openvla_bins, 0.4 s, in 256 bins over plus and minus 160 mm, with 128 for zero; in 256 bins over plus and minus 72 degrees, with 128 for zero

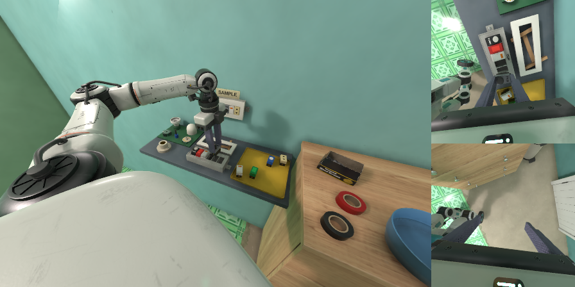R 503 443 -115, 0 79 62, 60 49 -63, 128. L 0 11 596, 12 78 61, 54 -57 62, 39. Base. Head 53 38. Camera 1342, 0 -79 -62

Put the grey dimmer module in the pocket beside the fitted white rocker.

128 128 128 128 128 128 255 109 136 149 127 120 120 59 128 128 128 128 128
